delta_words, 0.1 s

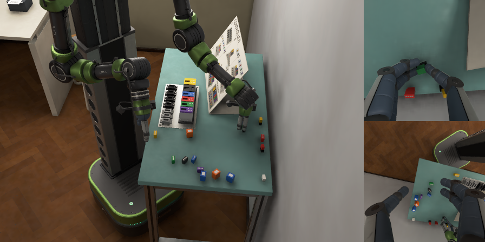R -128 1032 924, 0 100 0, -24 0 97, 64, tips 0 -41 145, 12 40 146, -12 40 146. L 281 1266 1167, 0 100 -1, 30 1 95, 9, tips 0 8 146, 12 -17 145, -12 -19 147. Base. Camera 1303, 0 73 68, 100 -1 0

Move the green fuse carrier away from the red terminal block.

R right 0 close 1t500500500i500500500m500500500 L down 1 tipaway 0 open 1t500501500i500498500m500499500 B500500500
